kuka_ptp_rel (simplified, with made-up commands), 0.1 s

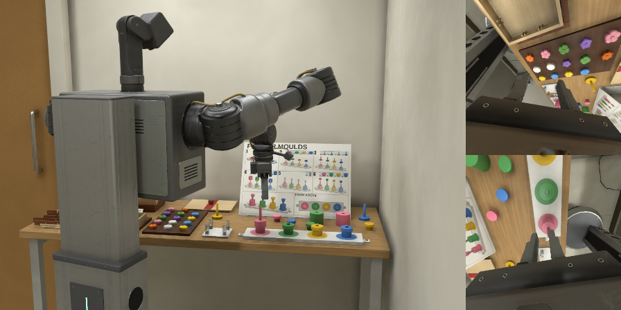R joints 107 29 -115 117 -71 5 62, 469 -216 142, 2 -3 -100, -91 -41 -1, 21. L joints 88 49 -90 124 -67 12 59, 407 193 144, -14 -42 -90, 95 -31 0, 54. Torso joints 733. Base. Camera -1122 -853 574, 89 42 -17, 43 -90 -1

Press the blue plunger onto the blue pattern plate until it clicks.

R: PTP_REL {A1 1.32, A2 -0.07, A3 -2.17, A4 -2.43, A5 -0.04, A6 -0.37, A7 -6.07}
L: PTP_REL {A1 0.10, A2 0.10, A3 0.07, A4 0.22, A5 -0.02, A6 0.04, A7 0.15}
